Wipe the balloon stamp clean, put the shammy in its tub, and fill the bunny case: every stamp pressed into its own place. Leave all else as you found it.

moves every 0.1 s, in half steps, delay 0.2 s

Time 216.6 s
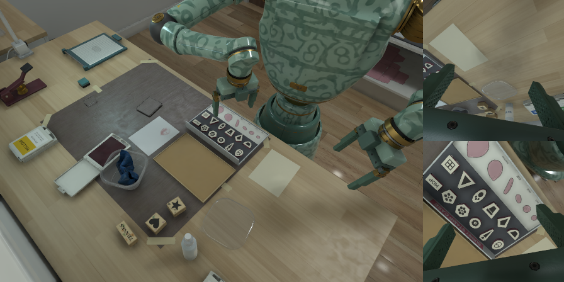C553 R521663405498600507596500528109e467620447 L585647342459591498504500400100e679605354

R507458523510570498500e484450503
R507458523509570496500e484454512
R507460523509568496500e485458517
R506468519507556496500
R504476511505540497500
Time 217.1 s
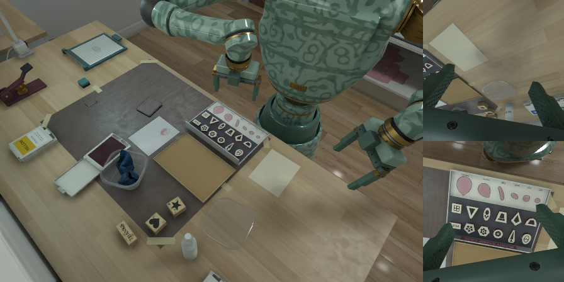C553 R522652412506599515593500462109e462606447 L585647342459591498504500400100e679605353

R503488505504522497500
hold
R500498502
hold
R500502500498498500460
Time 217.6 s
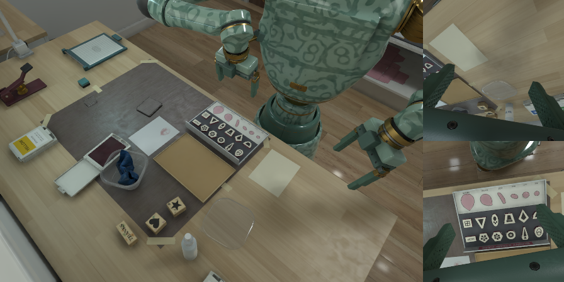C553 R523648414512598516580500440109e460600450 L585647342459591498504500400100e679605354

R498512502496496503460
R495528507496494503460
R493554514491488506465
R490576519486482509500
R490590520484480510500e505574542
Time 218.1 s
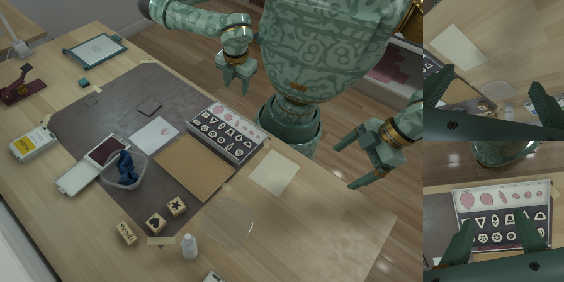C553 R522652415510599514582500443038e460602451 L585647342459591498504500400100e679605354

R490596519484480510500
R491590516485484507500
R494576511491488506500
R497556505495494503500
R500536500
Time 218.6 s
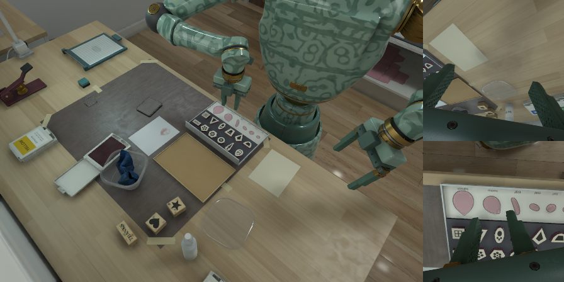C553 R520677420501600502590500457034e462620462 L585647342459591498504500400100e679605353

R500518500
hold
hold
hold
R500512502
R500526502
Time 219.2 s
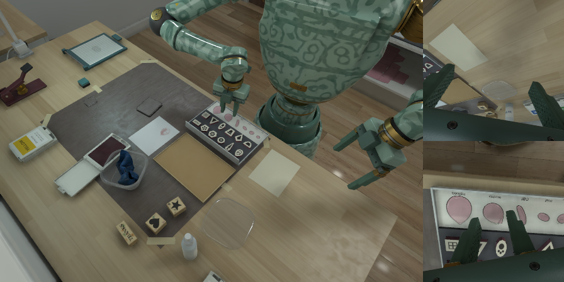C553 R519684420500600500591500459034e463625465 L585647342459591498504500400100e679605354

R500528502
R500520500
R500510502
hold
hold
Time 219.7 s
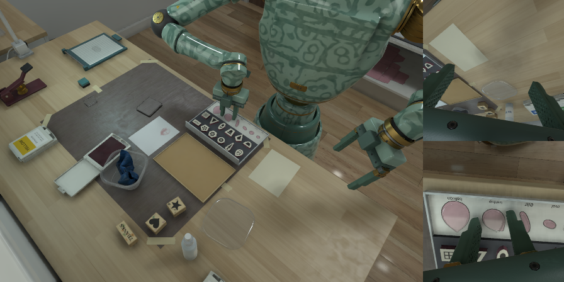C553 R519689420500600500591500459034e464628467 L585647342459591498504500400100e679605354

R500502500500500500488
hold
hold
hold
R500502500500500500494
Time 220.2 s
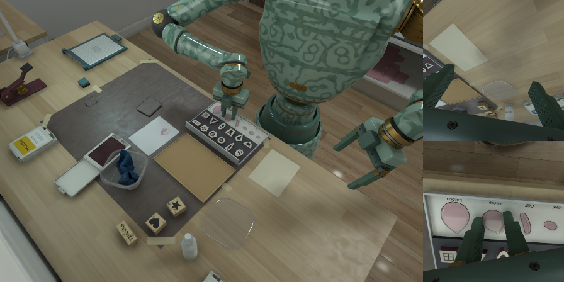C553 R520689420500600500591500459027e464628467 L585647342459591498504500400100e679605354

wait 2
R500500500504500497500
R500500500507500496500
R500500500509500496500
R500500500511500494500
R500500500511500494500
R500500500509500496500
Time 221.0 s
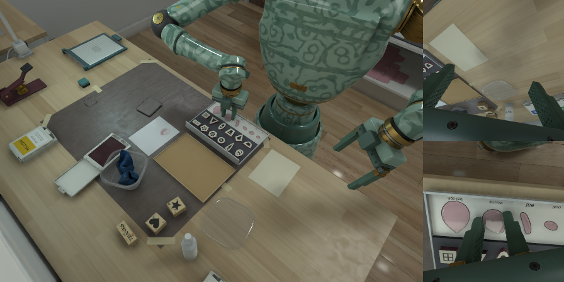C553 R519689420503600506591500459027e464627465 L585647342459591498504500400100e679605354

R500498500
R500494502
R500492502
R500490500500498500500
R500490500496490503500
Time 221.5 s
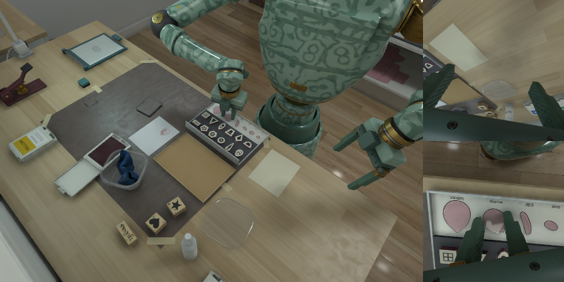C553 R519688420505599511591500459026e464626463 L585647342459591498504500400100e679605354

R500492500493480504500
R500492500489474504500
R502490502488472502500
R502490502488472502500
R500492500490476502500
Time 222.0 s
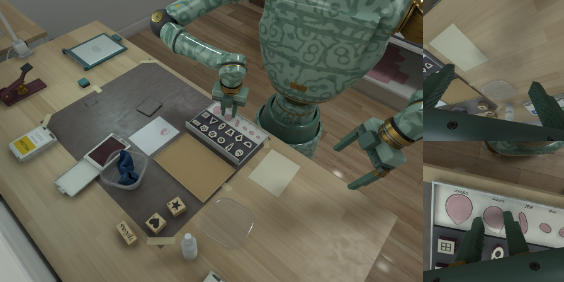C553 R519686420502600506597500474026e464626464 L585647342459591498504500400100e679605354

R500494500494486501500
hold
hold
hold
R500512502
R500522500
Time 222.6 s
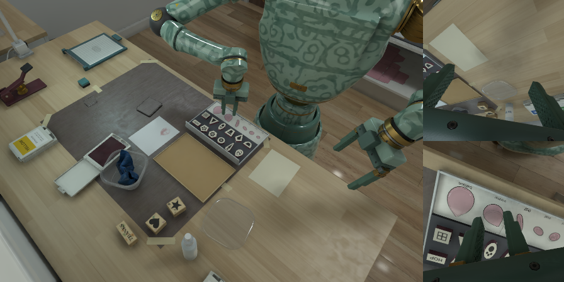C553 R519684420500600500599500488026e463625466 L585647342459591498504500400100e679605354

R500522500
R500516500
hold
R500502500
hold
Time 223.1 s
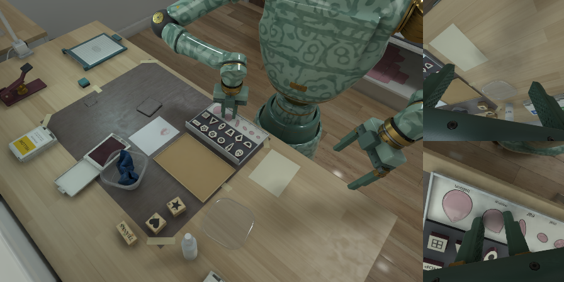C553 R520689420500600500599500488027e464628467 L585647342459591498504500400100e679605354

hold
R500500500500500500510
R500500500500500500504
hold
hold
